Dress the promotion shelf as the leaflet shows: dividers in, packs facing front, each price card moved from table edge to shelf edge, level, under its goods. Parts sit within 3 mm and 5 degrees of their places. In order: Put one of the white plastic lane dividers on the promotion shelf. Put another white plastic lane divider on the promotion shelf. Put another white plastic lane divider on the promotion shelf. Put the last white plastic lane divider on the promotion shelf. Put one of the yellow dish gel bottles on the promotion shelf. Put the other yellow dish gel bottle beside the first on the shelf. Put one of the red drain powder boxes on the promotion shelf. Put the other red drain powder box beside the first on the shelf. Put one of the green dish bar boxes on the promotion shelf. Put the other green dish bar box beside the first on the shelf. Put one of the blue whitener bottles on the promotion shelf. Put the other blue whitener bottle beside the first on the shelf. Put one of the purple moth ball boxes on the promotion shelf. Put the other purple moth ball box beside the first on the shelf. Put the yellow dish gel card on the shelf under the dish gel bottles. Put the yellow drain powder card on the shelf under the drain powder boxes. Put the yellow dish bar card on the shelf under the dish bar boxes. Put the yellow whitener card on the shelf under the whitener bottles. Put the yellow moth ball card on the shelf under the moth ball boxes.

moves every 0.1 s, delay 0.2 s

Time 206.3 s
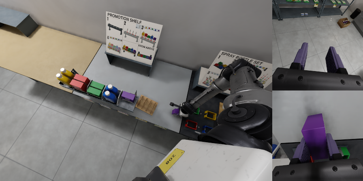C569 R590730291500600500523500597038e618611315 L359631106429546447435487575044e429546096 E460569

R499473501
R498460503
R498450506
R497446508
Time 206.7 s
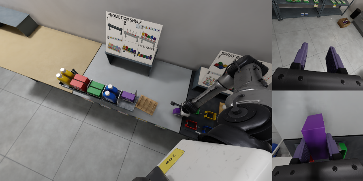C569 R590722291500600500523500597038e620606316 L359631106429546447435487575044e429546096 E460569

R494445511501501500500
R490446515
R488449520
R486452524501501500500
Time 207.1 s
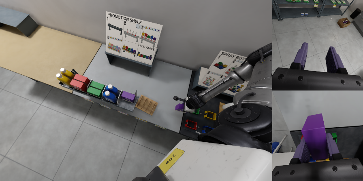C569 R588699295500600501524499597038e628588317 L359631106429546447435487575044e429546096 E460569

R483455529
R479460534502501500500
R477466539
R475472541501501499500
